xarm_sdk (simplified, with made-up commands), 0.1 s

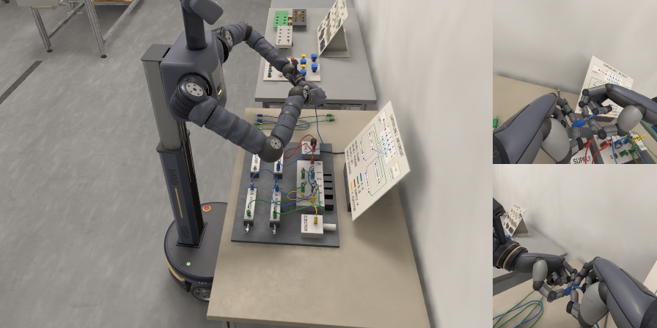R 485 217 218, -8 51 -85, 82 52 24, 1, tips 17 35 106, 18 58 107, 7 43 73, -10 40 65, -22 39 59. L 483 223 198, 8 -91 -41, -99 -11 3, 2, tips 18 -34 106, 19 -57 108, 7 -45 63, -10 -43 56, -22 -42 51. Base. Camera 508 -1379 1250, -16 73 -66, 98 17 -4
right.set_servo_cartesian([485.2, 216.6, 217.6, 164.4, -27.5, 129.7])
right.set_gripper_position(7)
right.move_thumb(17.5, 34.8, 105.7)
right.move_index(18.4, 58.2, 107.5)
right.move_middle(6.5, 43.0, 72.6)
right.move_ring(-10.0, 40.2, 65.4)
right.move_little(-21.5, 38.9, 59.0)
left.set_servo_cartesian([482.8, 223.4, 197.8, 175.3, -65.9, -79.5])
left.set_gripper_position(20)
left.move_thumb(17.5, -33.6, 106.5)
left.move_index(19.2, -56.9, 107.7)
left.move_middle(6.7, -44.9, 63.2)
left.move_ring(-10.4, -43.3, 55.8)
left.move_little(-22.3, -41.9, 50.9)
base.move(0.0, 0.0, 0.0)

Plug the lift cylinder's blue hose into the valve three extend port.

right.set_servo_cartesian([485.1, 218.8, 214.2, 164.5, -27.6, 129.7])
right.set_gripper_position(1)
right.move_thumb(17.5, 37.3, 106.1)
right.move_index(18.4, 54.6, 107.8)
right.move_middle(6.5, 43.2, 73.9)
right.move_ring(-10.1, 40.4, 65.5)
right.move_little(-21.0, 39.2, 59.0)
left.set_servo_cartesian([482.7, 223.1, 197.9, 175.3, -65.8, -79.5])
left.set_gripper_position(0)
left.move_thumb(18.8, -41.6, 102.5)
left.move_index(20.4, -48.7, 102.3)
left.move_middle(6.7, -45.4, 63.6)
left.move_ring(-10.7, -42.8, 56.3)
left.move_little(-22.0, -41.9, 50.9)
